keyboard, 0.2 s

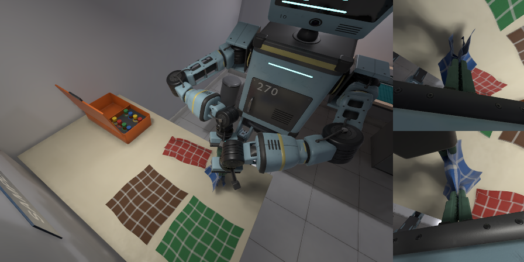R 145 675 458, -1 97 -24, -100 -1 -1, 4. L 145 676 375, 0 98 20, -100 0 0, 3. Base. Camera 831, 4 74 67, 100 -6 0

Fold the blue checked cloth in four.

R> d1 f1 j3 x4 L> d2 f1 j3 x3
